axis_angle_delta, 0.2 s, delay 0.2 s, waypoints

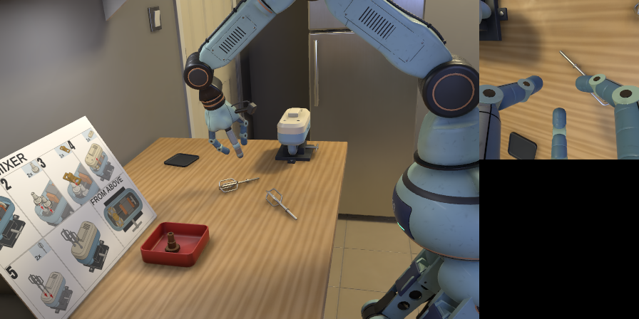R 468 -161 109, -27 -27 -92, 60 70 -38, 44, tips 0 -30 147, 26 15 147, -26 15 146. Base. Camera 327 1018 550, 10 -92 -37, -99 -8 -7

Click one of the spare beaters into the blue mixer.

position: 4.6 6.3 -3.5; rotation: -0.57 0.29 -0.77 9.8; gripper: 4.4; thumb: 0.0 -0.1 -0.1; index: 0.0 0.0 0.0; middle: 0.0 0.0 0.1
base: -0.1 0.0 0.0
